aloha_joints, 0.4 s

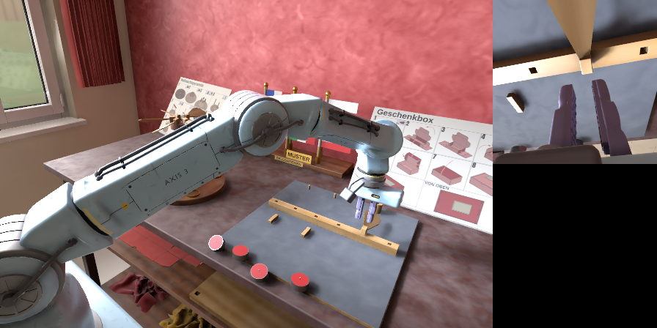R joints 25 60 -2 50 -24 85 -53, 677 -296 85, -3 0 -100, 5 -100 0, 16. Torso joints 452. Base. Camera -8 -452 500, 73 55 -41, 61 -79 3
[0.432, 1.052, -0.030, 0.869, -0.412, 1.478, -0.928, 0.22, 0.452, 0.000, 0.000, 0.000]

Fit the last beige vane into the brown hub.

[0.436, 1.067, -0.031, 0.858, -0.409, 1.473, -0.923, 0.22, 0.452, 0.000, 0.000, 0.000]
